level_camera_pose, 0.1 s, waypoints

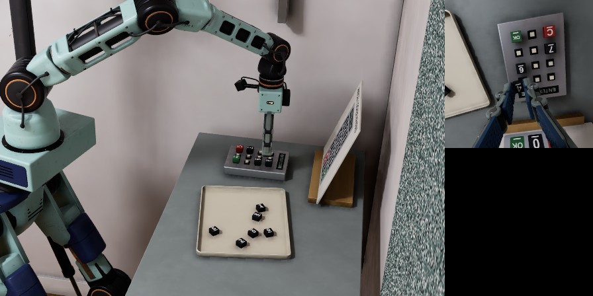R 148 974 1742, 0 100 1, 6 -1 100, 18. Base. Camera 1067, 1 49 87, 100 -3 0
R537743685500600501506499600018 B500500500

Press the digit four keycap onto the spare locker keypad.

R534746701500600501516499599000
